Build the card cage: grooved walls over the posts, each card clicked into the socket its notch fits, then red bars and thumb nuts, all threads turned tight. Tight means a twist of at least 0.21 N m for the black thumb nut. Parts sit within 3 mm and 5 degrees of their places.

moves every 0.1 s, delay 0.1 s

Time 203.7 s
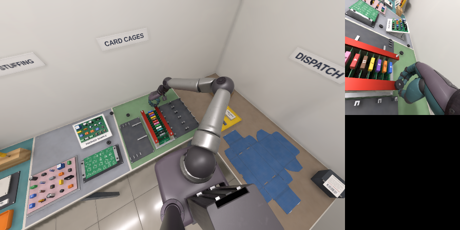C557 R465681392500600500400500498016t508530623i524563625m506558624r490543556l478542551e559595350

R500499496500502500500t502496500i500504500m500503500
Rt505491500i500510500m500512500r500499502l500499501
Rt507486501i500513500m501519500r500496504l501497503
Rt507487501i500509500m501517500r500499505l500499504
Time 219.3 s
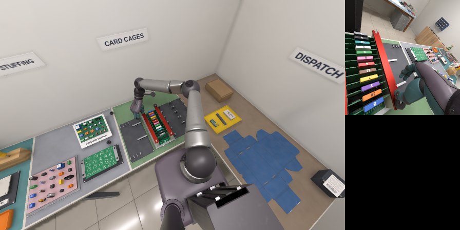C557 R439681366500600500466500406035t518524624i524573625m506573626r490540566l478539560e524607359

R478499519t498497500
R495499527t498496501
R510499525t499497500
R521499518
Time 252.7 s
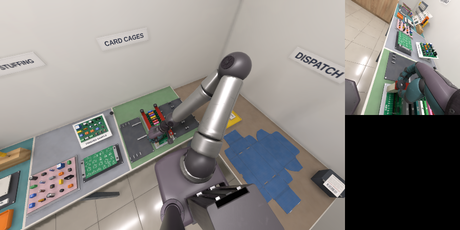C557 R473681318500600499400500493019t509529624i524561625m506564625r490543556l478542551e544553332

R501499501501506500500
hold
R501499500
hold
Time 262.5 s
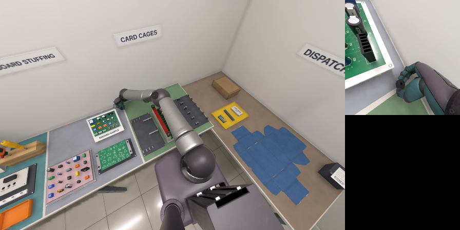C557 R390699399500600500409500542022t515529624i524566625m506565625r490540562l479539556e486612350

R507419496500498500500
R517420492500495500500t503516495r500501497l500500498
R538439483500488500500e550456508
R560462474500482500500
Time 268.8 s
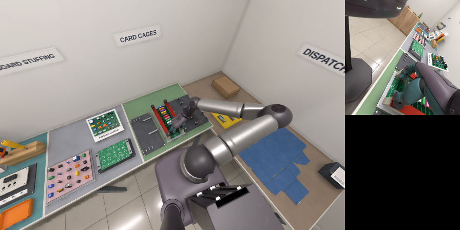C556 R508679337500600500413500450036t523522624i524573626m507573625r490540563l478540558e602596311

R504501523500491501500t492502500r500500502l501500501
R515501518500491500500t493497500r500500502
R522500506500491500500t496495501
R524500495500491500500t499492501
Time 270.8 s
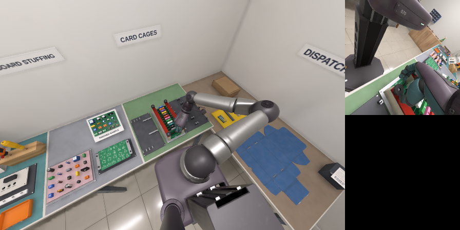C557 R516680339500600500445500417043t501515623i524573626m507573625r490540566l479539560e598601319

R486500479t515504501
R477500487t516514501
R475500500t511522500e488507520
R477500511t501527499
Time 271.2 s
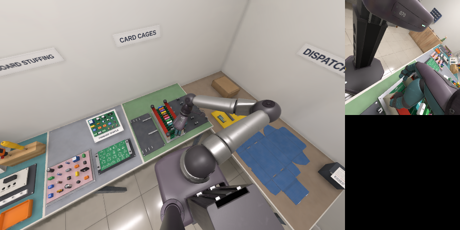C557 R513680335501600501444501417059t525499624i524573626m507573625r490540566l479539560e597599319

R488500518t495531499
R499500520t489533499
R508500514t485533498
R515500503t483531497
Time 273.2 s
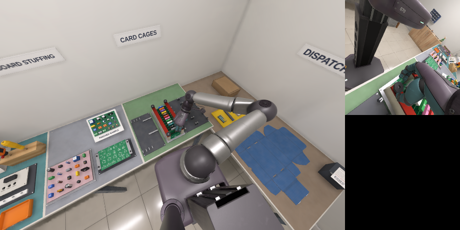C557 R515681342500600500445500417040t512518624i524573626m507573625r490540566l479539560e597602321

Rt506502500
Rt506503500
hold
R502499494t504504500
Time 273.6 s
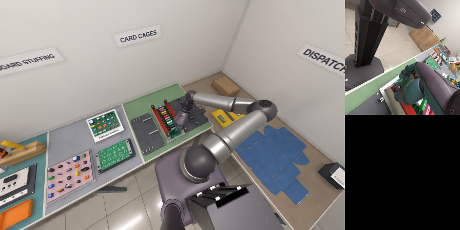C557 R515681342500600500445500417040t516518625i524573626m507573625r490540566l479539560e597602321

R506499487
R506499478t503505499
R502499470t502507499
R491499470e503499494
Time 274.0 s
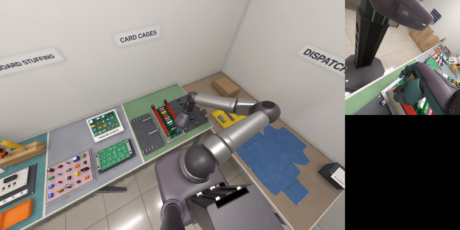C557 R517681337500600500445500417043t519515625i524573626m507573625r490540566l479539560e599600317

R476499478t499510499e496502508
R469499493t498508499
R471500513t497501500
R484500525t497497500
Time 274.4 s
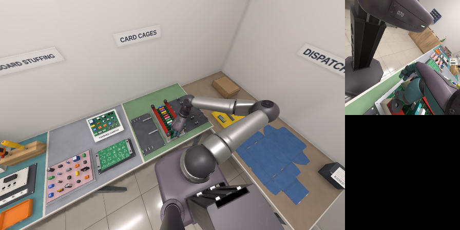C557 R510680333500600500445500417033t518525624i524573626m507573625r490540566l479539560e598601320

R502500528t498496500
R516499521
R524499511
R525500500t501497501e513500482
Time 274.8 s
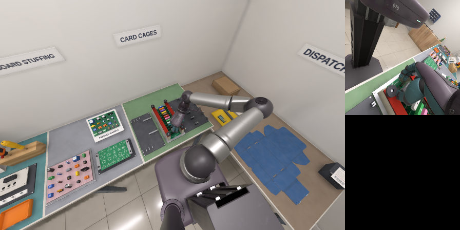C557 R511680341500600500445500417035t513523623i524573626m507573625r490540566l479539560e595601324

R522500489t504496501e513500480
R515500478t507498501
R506500470t509502501
R492500469t509507500
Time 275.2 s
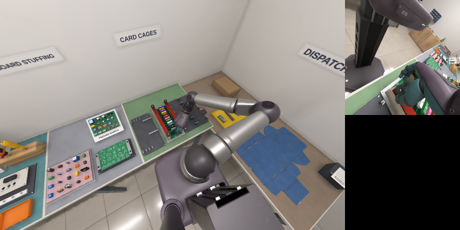C557 R517680337500600500445500417047t514510625i524573626m507573625r490540566l479539560e599600317

R477500477t505512500
R468500492t501512499
R471500512t498509499e482507528
R484500524t496502499
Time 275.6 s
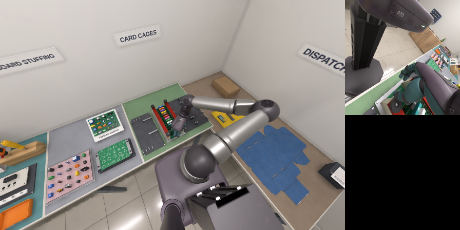C557 R510680333500600500445500417036t519522625i524573626m507573625r490540566l479539560e598600320

R502500528t496498500
R516499521t497496500
R523499511
R525500500t501494501
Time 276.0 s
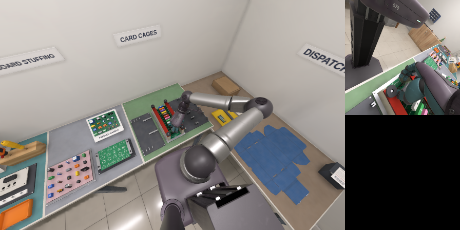C557 R512680341500600500445500417034t512524624i524573626m507573625r490540566l479539560e595601323

R522500489
R516500479t507497501e514499479
R507500470t509502500
R493500469t509507500
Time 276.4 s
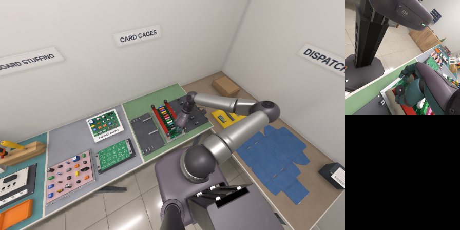C557 R517680338500600500445500417047t511511625i524573626m507573625r490540566l479539560e598601319

R477500476t506512500
R469499493t501512499
R471499512t498510499
R484500525t496503499
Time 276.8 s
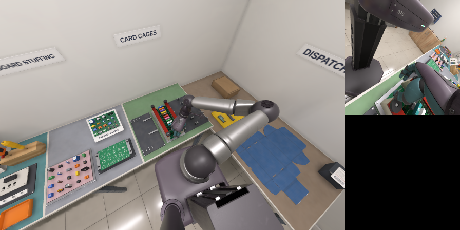C557 R510681333500600500445500417036t520521624i524573626m507573625r490540566l479539560e598601320

R501500527t496498500e495506509
R516500521
R524499511
R525500501t501495501
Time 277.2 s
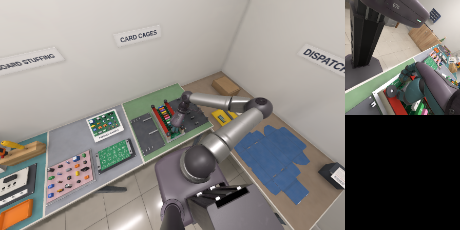C557 R511681341500600500445500417034t513524623i524573626m507573625r490540566l479539560e595602324

R521500492
R517500485t507497501
R514499482t508500501
R513499488t510504500
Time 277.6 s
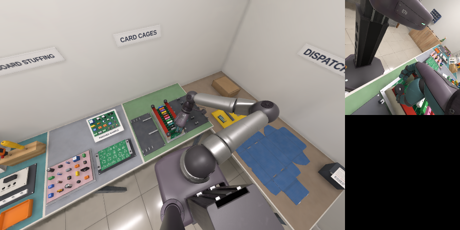C557 R517681339500600500445500417044t508514624i524573626m507573625r490540566l479539560e598601319

R511499504t509508500
R501500519e496506509
R480500526t498502500
R468500518
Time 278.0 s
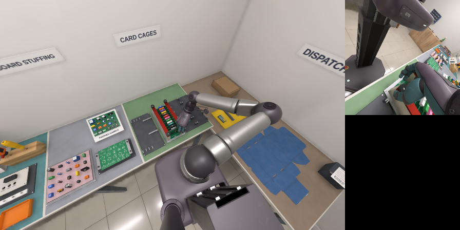C557 R519681342500600500445500417038t519520625i524573626m507573625r490540566l479539560e599601317

R471500501t496500500
R487500488
R508499484
R521499483
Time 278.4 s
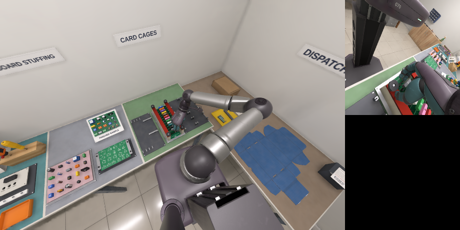C557 R512681342500600500445500417038t515520625i524573626m507573625r490540566l479539560e595602324

R524499481e516497474
R522500485t509501500e513499478
R520499500t515503501e507500488
R513499511t519507501e500501500
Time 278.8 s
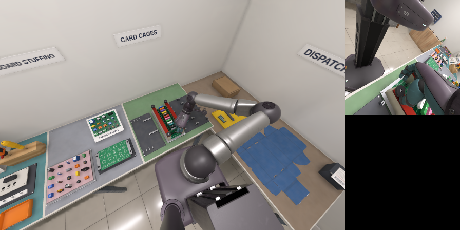C557 R518680338500600500445500416044t502514623i524573626m507573625r490540566l479539560e599601317

R498499515t514509499e495505510
R488500512t502502500e491503515
Rt498499500e493502511
R494500502t495498500
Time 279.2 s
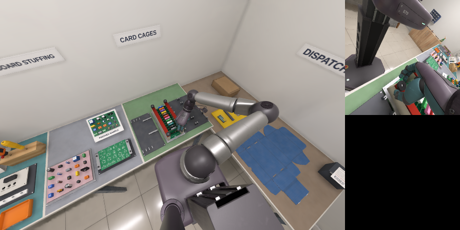C557 R518681343500600500445500417036t519522624i524573626m507573625r490540566l479539560e598602319

Rt497499500
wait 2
R500500499
R501500499500502500500
R501500499500514500500
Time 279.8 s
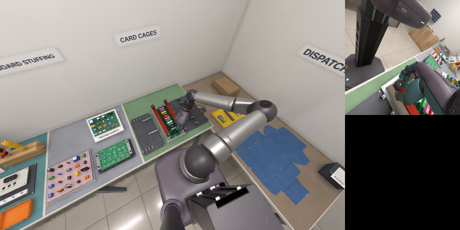C557 R517681343500600500445500417038t515520624i524573626m507573625r490540566l479539560e597602321

R501500498500526500500
R501500498500525500500
hold
hold
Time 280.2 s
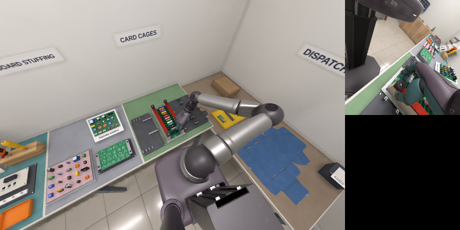C557 R517681343500600500427500431038t515520624i524573626m507573625r490540566l479539560e600601316

Rt500504500i500493499m500495500
hold
Rt500504500i500494500m500495500
Rt500503500i500496500m500495500
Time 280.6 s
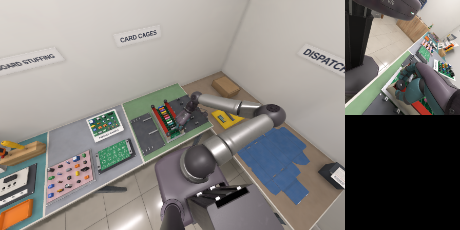C557 R517681343500600500425500433029t515524624i524567625m507568625r490540566l479539560e601601314

Rt500503500i500496500m500495500
Rt500504500i500495500m500495500
Rt500501500i499499500m500499500
Rt501513497i498494498m499494497r500500499l500501498
Rt502527491i498488495m499488494r500500497l501500497
Rt504535485i498483493m499484492l501500497
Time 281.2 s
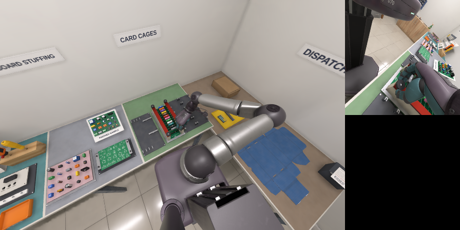C557 R517681343500600500425500433024t515526624i524564626m507564625r490540566l479539560e601601314

R499499500500502500500t503534486r500500497l501500497
R499499499500514500500t503534486i497482494m499483493r500500497e507500487
R499499499501527500500l500500498
R499499499501538500500r500500497l500500498
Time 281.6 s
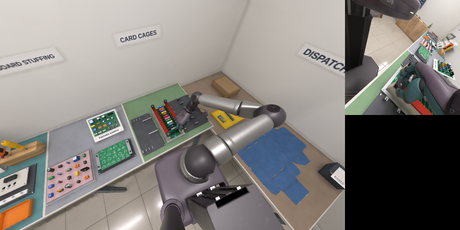C557 R517681343500600499423500436020t516528624i525563625m506563625r491540562l479539556e602601313

R499499500501543500500
R499499501500544500500t507534486i497485494m499482492r500500497l500501498e510481463
R499499502500543500500
R499499502500531501500t512534486m499480491r499501498l500501498
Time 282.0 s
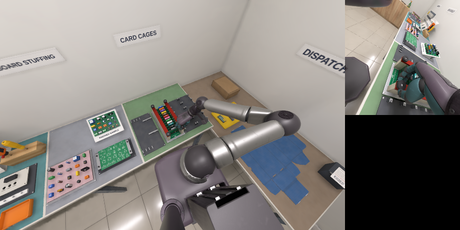C556 R517681343500600500403500475019t509528623i524560625m506565626r491540559l479539553e605596302

R499499503501519501500
Rt517534486i497488495m498479490l500501499
Rt518534486r500501499l500501499
Rt519534485m498478489
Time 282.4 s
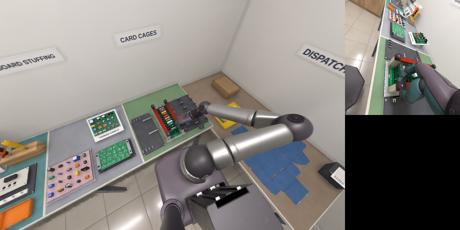C556 R517681343499600499400499500018t505529623i524558624m508566626r490541557l478541552e606592297

hold
R499499502501507499500t518534485i496486494m499480490r500502499
R500499501500520499500
R500499502500533499500t519535485m496479490
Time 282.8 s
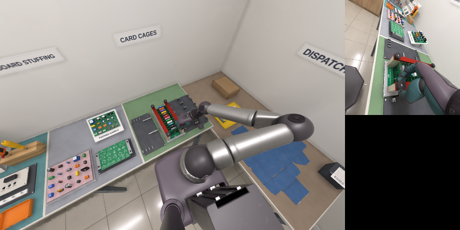C557 R517681343499600500400499503019t508529623i525559624m509565625r490542556l478541551e606591296

R499500502500541500500
R500499503501538500500
R500499503501527500500t522535484i496488495m497478489
hold
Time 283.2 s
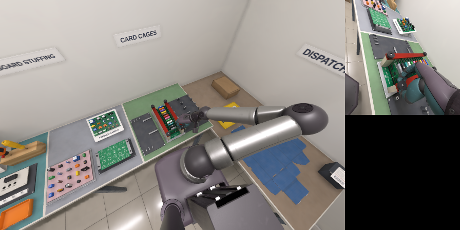C556 R517681343500600499407500538017t505529623i525557624m509566625r490543556l478541551e599574297

Rm496476489
hold
hold
Rt521530488i497491496m500481491
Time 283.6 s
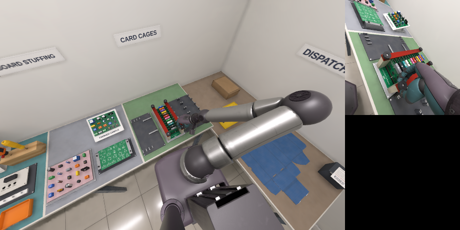C556 R517681343500600500412500548016t503530622i525556623m504565625r490543556l478541551e593566299

Rt511513497i498497498m501492497
Rt500499500i500501500m501501500
Rt500497500i500503500m501503500
Rt501495500i500505500m500505500
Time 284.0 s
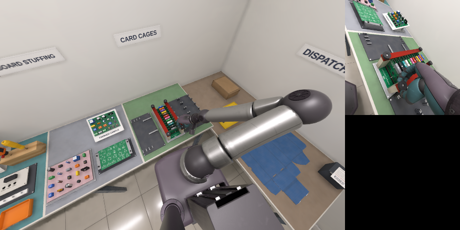C556 R517681343500600499412500548018t501528622i525556623m505567625r490543556l478541551e593565299

Rt507490501i500515501m500510500r500498504l500500502
Rt510492502i500518502m501511500l500499503
Rt509496502i498515501m501503500r500498507l501498506
Rt506500501i498505501m501498500
